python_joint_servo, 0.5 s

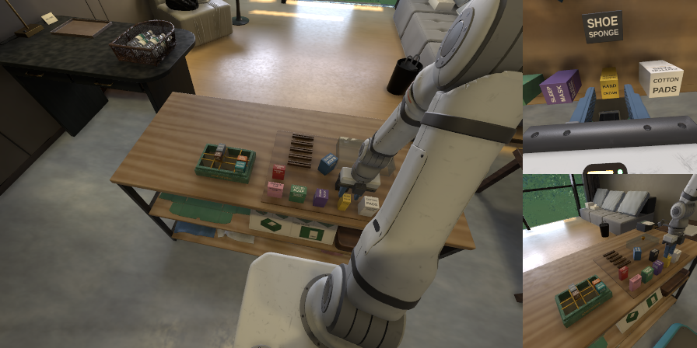R joints 10 27 134 0 19 -8, 427 -63 97, 0 0 -100, -2 -100 0, 41. Torso joints 549. Base. Camera -6 163 770, 56 11 -82, 19 -98 0
arm.servo_j([0.169, 0.471, 2.340, -0.002, 0.328, -0.147])
arm.gripper.move(0.041)
torso.move(0.549)
base.move(0.000, 0.000, 0.000)

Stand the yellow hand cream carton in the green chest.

arm.servo_j([0.168, 0.489, 2.338, -0.002, 0.311, -0.146])
